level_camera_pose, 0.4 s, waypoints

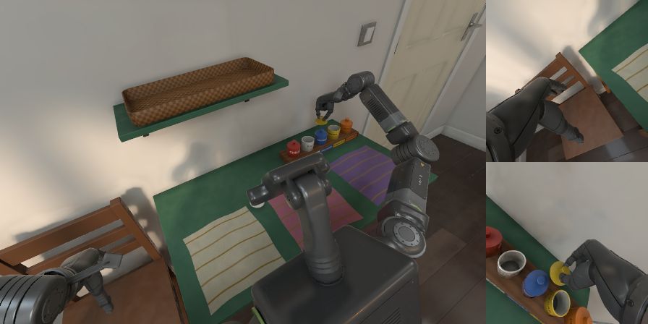R 303 529 867, -7 100 7, -63 -10 77, 3, tips 15 33 124, 16 58 126, 7 45 63, -11 42 56, -22 42 51. L -356 492 189, 0 100 0, 48 0 -88, 96, tips 15 12 123, 21 -106 124, 4 -106 125, -13 -107 122, -28 -104 102. Base. Camera 1416, -7 66 75, 100 10 0
R576632467493600507437490577003t500500500i500500500m500500500r500500500l500500500 L411623297500600500548500412096t500500500i500500500m500500500r500500500l500500500 B500500500

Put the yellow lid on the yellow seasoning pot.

R589634466495600505439493579000t501512497i502487496r501499500
